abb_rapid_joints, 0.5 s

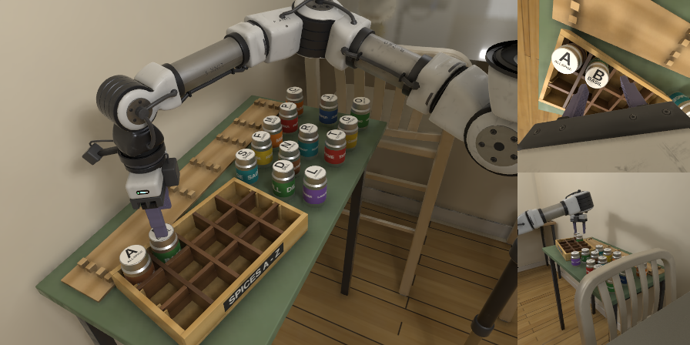R joints 17 104 -93 92 -76 87 38, 716 267 116, 1 -1 -100, 59 -81 1, 58. Torso joints 587. Base. Camera 297 578 585, 44 -65 -62, -86 -51 -7
MoveAbsJ [17.0,104.3,-93.3,92.2,-76.4,86.5,38.3], vmax, fine, tool0;
g_MoveTo 58.4;
Set_torso [586.7];
Set_base [0.0,0.0,0.0];

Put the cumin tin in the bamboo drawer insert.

MoveAbsJ [34.1,105.0,-89.8,100.9,-75.9,87.6,31.5], vmax, fine, tool0;
